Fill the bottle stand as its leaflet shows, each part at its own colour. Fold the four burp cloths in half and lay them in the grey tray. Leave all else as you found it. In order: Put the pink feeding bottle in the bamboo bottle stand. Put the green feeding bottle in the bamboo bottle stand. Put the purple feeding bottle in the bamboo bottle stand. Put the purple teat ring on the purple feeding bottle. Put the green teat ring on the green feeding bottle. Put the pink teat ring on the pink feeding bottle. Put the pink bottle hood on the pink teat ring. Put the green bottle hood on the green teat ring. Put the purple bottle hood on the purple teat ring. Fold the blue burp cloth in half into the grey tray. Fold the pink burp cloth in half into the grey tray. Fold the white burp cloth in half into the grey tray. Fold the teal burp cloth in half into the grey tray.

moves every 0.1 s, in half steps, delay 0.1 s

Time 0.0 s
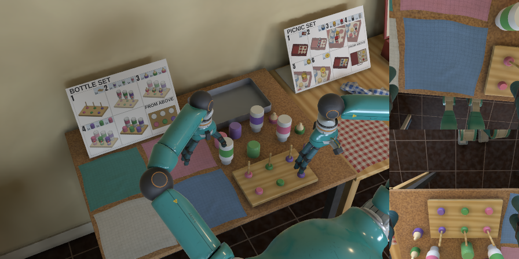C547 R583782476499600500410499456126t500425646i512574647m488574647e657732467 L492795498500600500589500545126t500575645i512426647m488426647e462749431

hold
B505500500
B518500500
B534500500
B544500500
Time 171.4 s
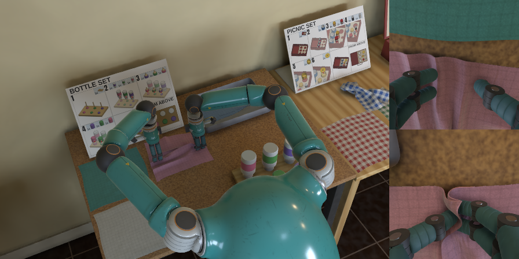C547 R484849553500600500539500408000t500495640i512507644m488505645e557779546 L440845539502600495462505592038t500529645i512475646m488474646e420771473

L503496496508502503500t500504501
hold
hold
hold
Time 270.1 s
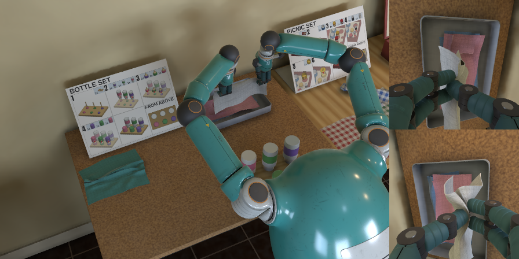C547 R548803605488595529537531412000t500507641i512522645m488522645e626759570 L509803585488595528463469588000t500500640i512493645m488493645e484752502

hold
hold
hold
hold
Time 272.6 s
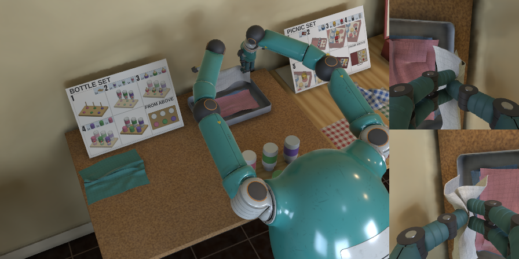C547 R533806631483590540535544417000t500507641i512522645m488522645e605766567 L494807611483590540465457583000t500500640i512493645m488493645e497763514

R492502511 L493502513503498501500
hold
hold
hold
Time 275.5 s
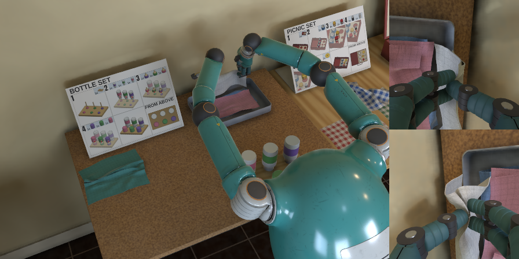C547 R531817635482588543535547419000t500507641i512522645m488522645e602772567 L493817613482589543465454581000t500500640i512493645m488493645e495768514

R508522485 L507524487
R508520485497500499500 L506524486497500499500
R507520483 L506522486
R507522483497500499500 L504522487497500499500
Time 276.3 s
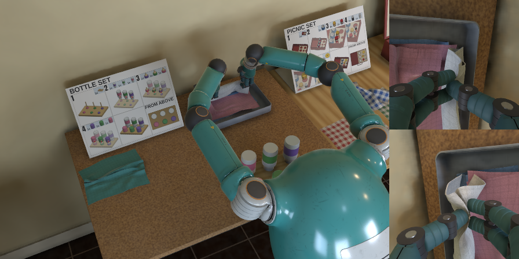C547 R534827628483590540535544417000t500507641i512522645m488522645e610775570 L496827607483590540464457583000t500500640i512493645m488493645e489770512

R508524485 L504524487
R508522485497500499500 L504524487497500499500
R506522486496500497500 L506522486496500497500
R506522486495500498500 L507522487495500498500
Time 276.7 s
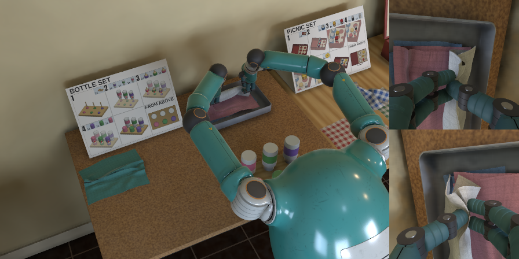C547 R535832624484591538536541416000t500507641i512522645m488522645e613776571 L497833604484591538464459584000t500500640i512493645m488493645e487771511

R506522486495500498500 L505520488495500498500
R507520487495500498500 L505520488495500498500
R506520486 L505518488496500497500
R504518487496500497500 L506518490496500497500
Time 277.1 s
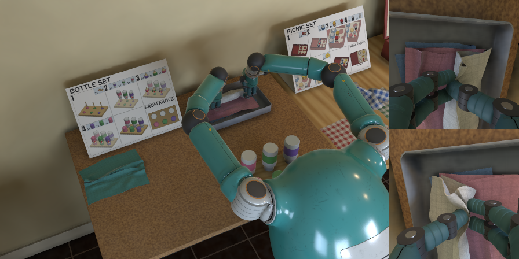C547 R537836621485593534536537415000t500507641i512522645m488522645e614778572 L498837602485593534463463585000t500500640i512493645m488493645e486773511

R504514491496500497500 L504516491496500497500
R504512491 L503514492
R505512493497500499500 L501510493497500499500
R504510494 L502508495
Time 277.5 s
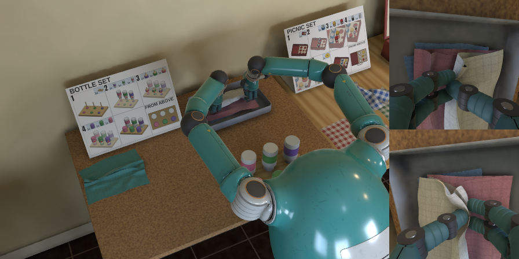C547 R538840619486594533537535414000t500507641i512522645m488522645e615779572 L499840600486594532463465586000t500500640i512493645m488493645e485774510

R501506497 L503506496
hold
R500500500
hold
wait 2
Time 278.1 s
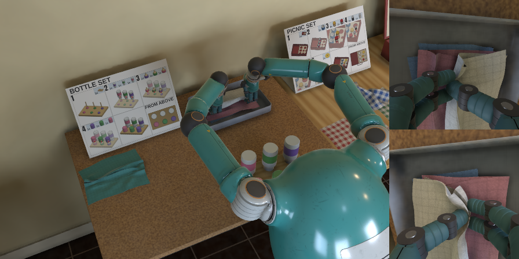C547 R538841618486594532537535414000t500507641i512522645m488522645e615780572 L499841599486594532463466586000t500500640i512493645m488493645e485775510

R501502497 L502502499
R502504495 L503502496
R504504494 L503504492
R504504491 L503504492e496494497
R504506491 L504504491e497494499
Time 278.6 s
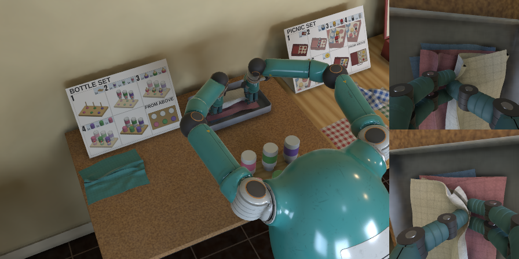C547 R538841617486594532537535414000t500507641i512522645m488522645e616780573 L499842598486594532463466586000t500500640i512493645m488493645e484774510

R503506492 L504504491e496494497
R503504492 L503504492
R502502495 L502502495
R502504495 L502504495
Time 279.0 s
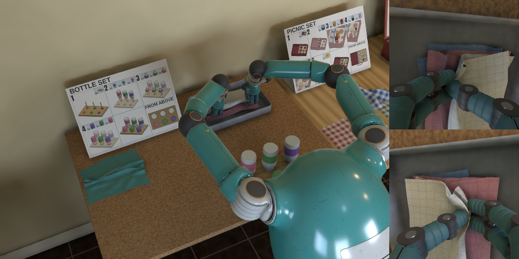C547 R539842615486594532537535414000t500507641i512522645m488522645e617780573 L500843596486594532463465586000t500500640i512493645m488493645e483773509

R503502496 L503504496
L501502497
hold
hold
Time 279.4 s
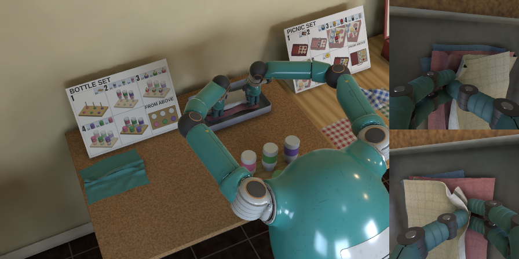C547 R540843615486594532537535414000t500507641i512522645m488522645e618780573 L501843595486594532463465586000t500500640i512493645m488493645e483773509

hold
R499500498t500516487i500480493m500480493 L502500499t500484489i500518490m500518490
R501500497t500497497i500490497m500489497 L501498497t500500498i500504496m500504496
R503498496t500474504i500500501m500500501 L501498497t500520504i500487501m500487501
R503496496t500472504i500505501m500505501 L503498496t500527505i500481501m500481501
R502496495t500469504i500508502m500508502 L502496495t500528506i500480502m500479502
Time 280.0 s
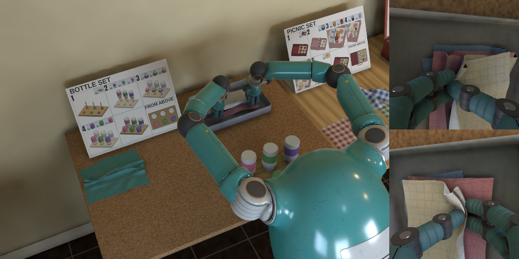C547 R540843614486594532537535414002t500500641i512519645m488519645e618780573 L501843595486594532463466586000t500504640i512491645m488491645e482773508

R502496495t500484502 L502494495t500513502i500489501m500489501
R502494495t500494500m500502500 L502494495
R502494495i500501500 L503494496t500499500
R501492497t500501500 L501492497
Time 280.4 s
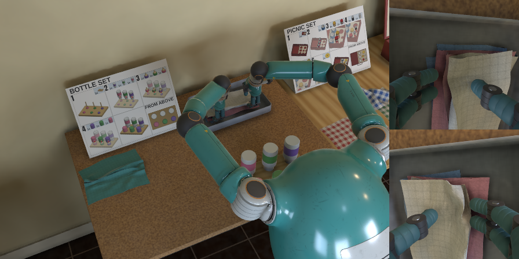C547 R540842613486594532537535414036t500472645i512526647m488526647e619779573 L501842594486594532463465586037t500528646i512474646m488474647e482772508

R500490500 L501492497
L502494499
R500498500
hold
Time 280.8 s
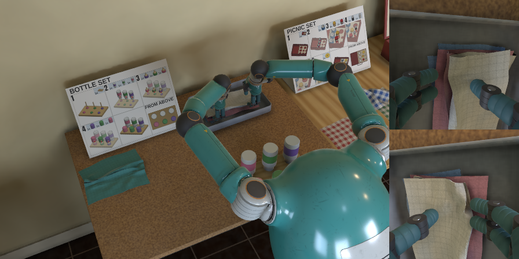C547 R540840613486594532537535414036t500473645i512526647m488526646e619778573 L501841593486594532463466586036t500527646i512474646m488474647e482771507

hold
R501490497496500497500 L498488501497500499500
R502476495492500497500 L500476500492500497500
R502466495489500497500 L502464499491502496500
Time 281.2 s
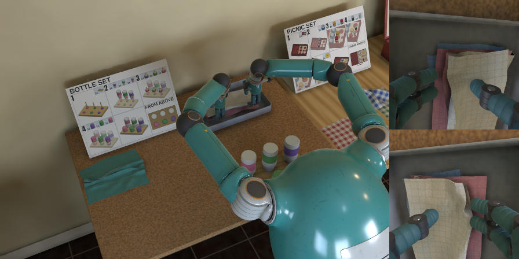C547 R540838612487595530537532413036t500473645i512526647m488526646e619778573 L501839594487594530462467587036t500527646i512474646m488474647e482771508

R504460494488500495500 L502460499488502495500
R501456493488500495500 L500456500487500496500
R502458495487500493500 L500458500487500496500
R503464496487500493500 L500462500488500495500
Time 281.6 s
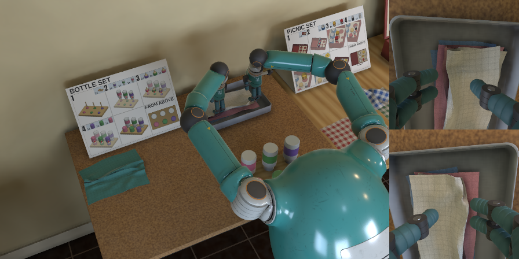C547 R541830611491597522538524411036t500473645i512526647m488526646e617774572 L502830593491597521462477589036t500527646i512474646m488474647e485768509

R503468496488500495500 L502466499488500495500
R501472497492500497500 L501472497491500496500
R501478497495500498500 L500478500494500496500
R502488499496500497500 L498488501
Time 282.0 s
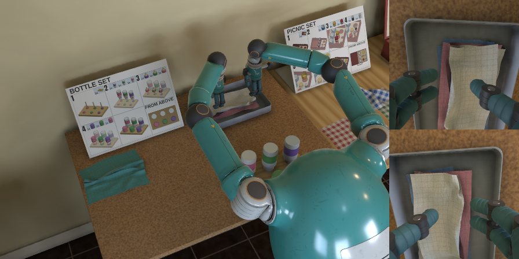C547 R541823610494599514539515409036t500473645i512526647m488526646e613771571 L502823593494599514461485591036t500527646i512474646m488474647e490767511

R500496500 L500496500498500501500
hold
hold
R490500489t500504500i500496500m500496500 L490500489t500495500i500504500m500504500
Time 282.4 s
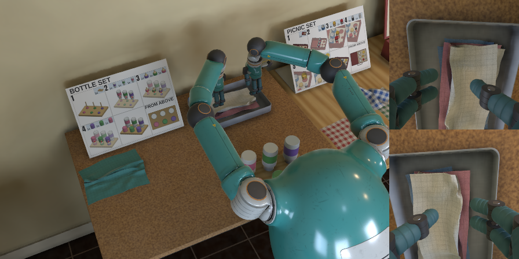C547 R542822610495599513539514409036t500473645i512526647m488526646e612771570 L502822593494599513461486591036t500527646i512474646m488474647e491766512

R480500479t500505500i500495500 L479500477i500505500m500505500
R472498467497500499500t500505500i500495500m500496500 L468498465499500498500t500495500m500505500
R466498461497502499500t500501500i500499500m500499500e477488490 L461498459t500496500i500505500m500505500
R462498457t500508497i500494498m500494498e469486489 L458498454497500499500t500491497i500506498m500506498
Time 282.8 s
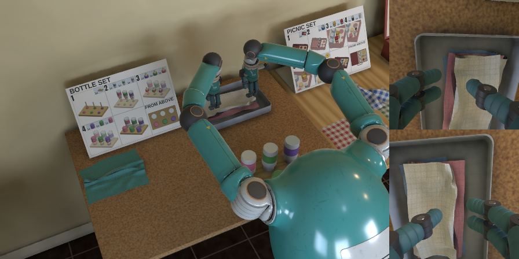C547 R537822604495599512539513409026t500478645i512522647m488522646e609771570 L497822587495599512461487591026t500522646i512478646m488478647e485765508

R461496455t500502500i500497500m500497500e468496490 L456498450497502499500t500499500i500502500m500502500
R461498455497500499500t500508497i500493498m500494498e467500488 L457498452497502499500
R466498459t500498501i500500501m500500501 L459498456
R468498465t500505499i500496499m500496499 L466498459497500499500
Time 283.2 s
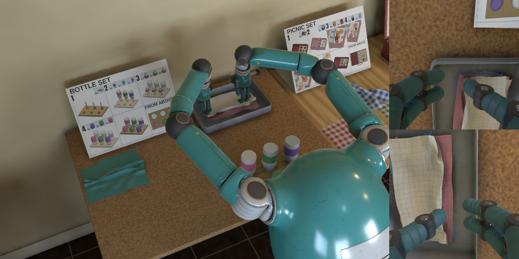C547 R528821595496599511538512408016t500484644i512517645m488517645e603769567 L488821577495599511462488592021t500520645i512481646m488481646e474763499

R473498469500502500500t500496502i500502501m500502501 L469496466497500499500
R477498473497502499500i500502501 L475498473497502499500
R483500480 L480500479
R490500489m500501501 L489500488
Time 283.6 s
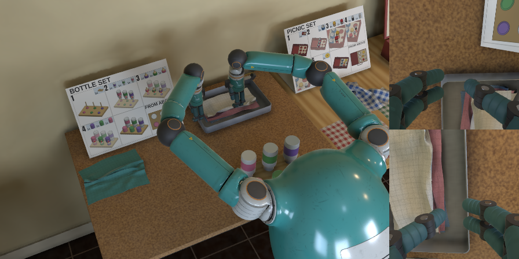C547 R523821588496599510538510408020t500481645i512518646m488518646e597769564 L481821570496599510463489592022t500520646i512481646m488481647e468763492

hold
hold
hold
R500500500 B500501500
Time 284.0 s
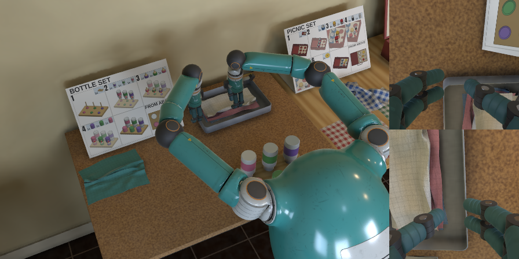C547 R522821587496599509538510408021t500480645i512519647m488519647e596769564 L480821569496599510463489592022t500520646i512481646m488481647e466763490

B500503500
B500506500
B500508500
B500511500
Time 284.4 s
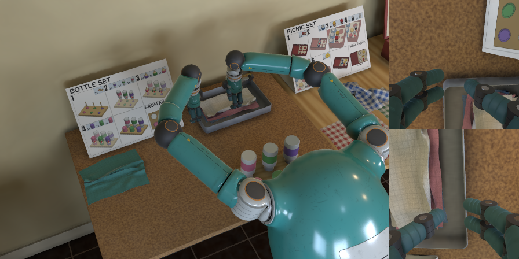C547 R520821587496599509538510408021t500480645i512519647m488519647e595769563 L479821568496599510463490592022t500520646i512481646m488481647e465763490

B500514500
B500517500
B500520500
B500522500
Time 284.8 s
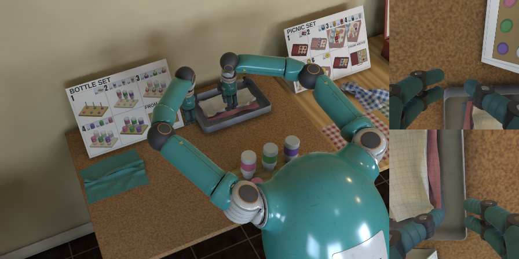C547 R515821584496599509538510408021t500480645i512519647m488519647e590769561 L473821565496599510463489592022t500520646i512481646m488481647e460763487

B500525500
B500527500
B500529500
B499530500
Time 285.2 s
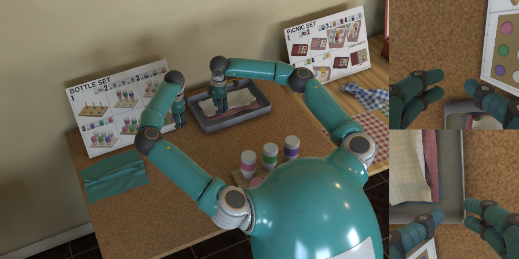C547 R504821579496599509538510408021t500480645i512519647m488519647e580769556 L463821560496599510463489592022t500520646i512481646m488481647e450763482

B499532500
B500534500
B500536500
B500537500
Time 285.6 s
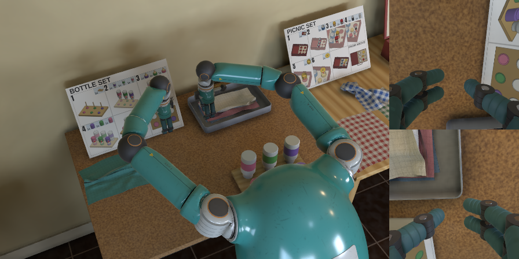C547 R492821572496599509538510408021t500480645i512519647m488519647e568769550 L450821554496599510463489592022t500520646i512481646m488481647e438763476

B500537500
B500538500
B500539500
B500539500
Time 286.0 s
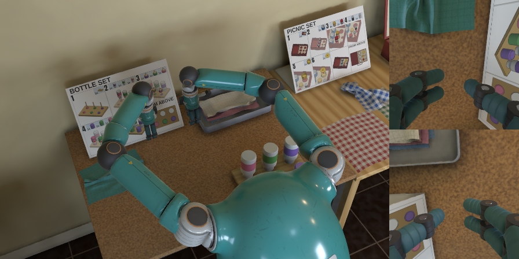C547 R477821565496599509538510408021t500480645i512519647m488519647e553769542 L435821546496599510463489592022t500520646i512481646m488481647e423763469

B500539500
B499540500
B499539500
B500538501
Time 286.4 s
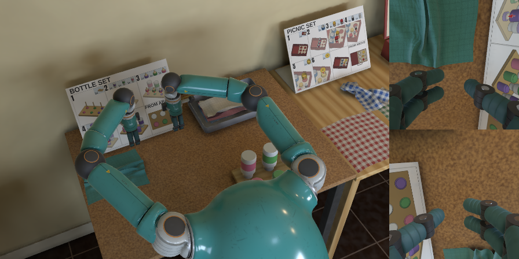C547 R461821557496599509538510408021t500480645i512519647m488519647e537769535 L419821539496599510463490592022t500520646i512481646m488481647e408763461

B500538501
B500537500
B500535500
B500534500
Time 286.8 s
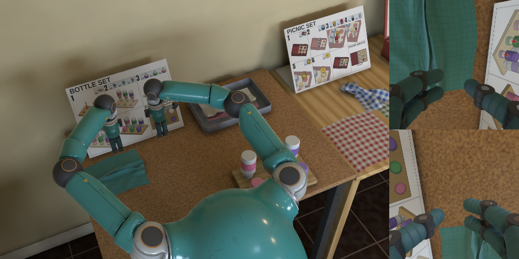C547 R446821550496599509538510408021t500480645i512519647m488519647e522769527 L404821531496599510463489592022t500520646i512481646m488481647e392763454

B500533500
B500531500
B500529500
B500526500
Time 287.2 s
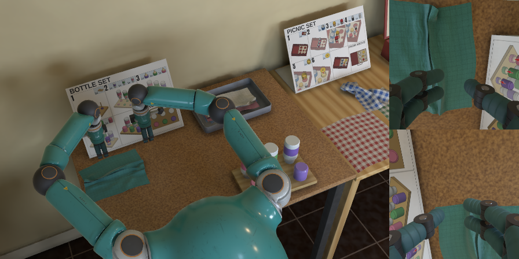C547 R433821544496599509538510408021t500480645i512519647m488519647e509769521 L391821525496599510462489592022t500520646i512481646m488481647e379763447

B500524500
B500522500
B500520500
B500517500
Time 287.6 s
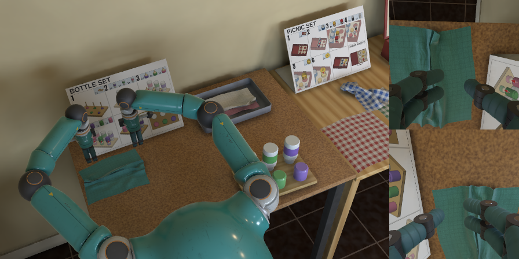C547 R424821539496599509538510408021t500480645i512519647m488519647e499769516 L382821520496599510462489592022t500520646i512481646m488481647e370763443

B499514500
B499512500
B500509500
B500506500
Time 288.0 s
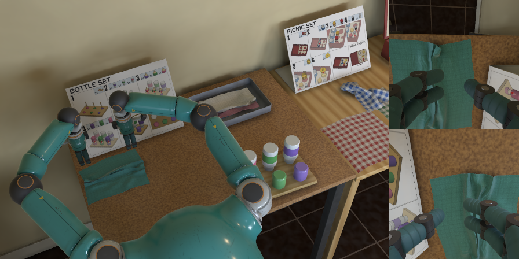C547 R419821536496599509538510408021t500480645i512519647m488519647e493769513 L377821517496599510463489592022t500520646i512481646m488481647e364763439

hold
hold
hold
R497510504 L499510503
